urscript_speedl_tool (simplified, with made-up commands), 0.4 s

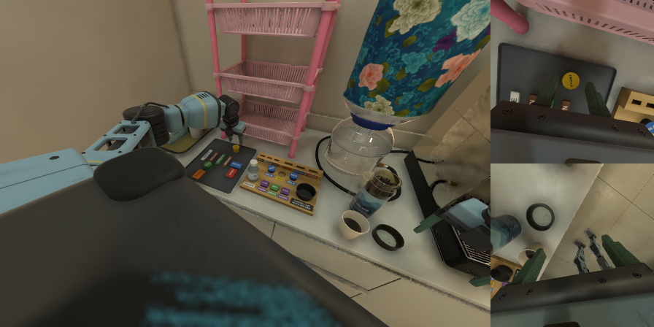R 445 388 129, 0 100 0, 30 0 -95, 100. L -47 478 680, 10 96 25, 91 1 -42, 48. Base. Head 39 43. Camera 549, 0 68 73, 100 0 0

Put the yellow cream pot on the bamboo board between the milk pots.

right: speedl(in_tool([0.000, 0.000, 0.000, 0.00, 0.00, 0.00]), a=5)
right: rq_move(23)
left: speedl(in_tool([-0.018, 0.003, 0.061, 0.00, 0.00, 0.00]), a=5)
left: rq_move(143)
set_base([0.000, 0.000, 0.000])
set_head([0.00, 0.00])
